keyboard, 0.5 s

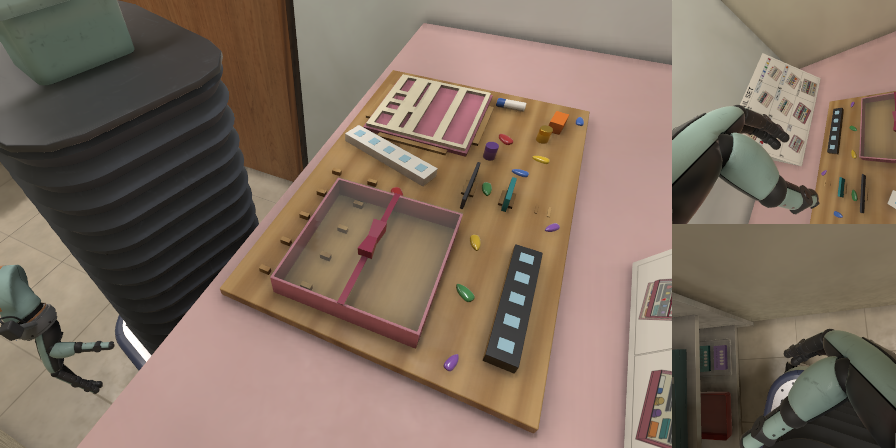R -427 704 312, 88 47 -3, -44 80 -41, 81, tips 13 -10 103, 18 89 104, 3 90 105. L 152 88 484, 1 100 0, -37 0 93, 58, tips 13 -5 105, 18 -74 106, 3 -76 105. Base. Camera 1255, -2 74 67, 100 2 0

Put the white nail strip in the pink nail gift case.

L> a30 f115 w22 e26 x18 thumb 0 3 0 index 0 -1 0 middle 0 2 0
